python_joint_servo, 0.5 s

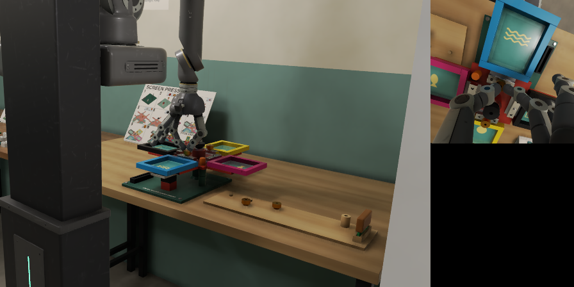R joints -7 48 9 122 -34 15 -69, 470 112 940, 0 0 -100, -31 95 0, 3, tips 0 -15 175, 30 107 170, 0 11 177, -30 105 171. Torso joints 975. Base. Camera -595 -775 1267, 79 57 -22, 59 -80 5
arm.servo_j([-0.119, 0.832, 0.157, 2.122, -0.602, 0.264, -1.197])
arm.gripper.move(0.003)
arm.move_thumb(0.000, -0.015, 0.175)
arm.move_index(0.030, 0.107, 0.170)
arm.move_middle(0.000, 0.011, 0.177)
arm.move_ring(-0.030, 0.105, 0.171)
torso.move(0.975)
base.move(0.000, 0.000, 0.000)

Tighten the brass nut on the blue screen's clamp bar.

arm.servo_j([-0.243, 0.828, 0.014, 2.115, -0.082, 0.230, -0.481])
arm.gripper.move(0.000)
arm.move_thumb(0.000, -0.007, 0.172)
arm.move_index(0.030, 0.096, 0.176)
arm.move_middle(0.000, -0.003, 0.170)
arm.move_ring(-0.030, 0.095, 0.176)
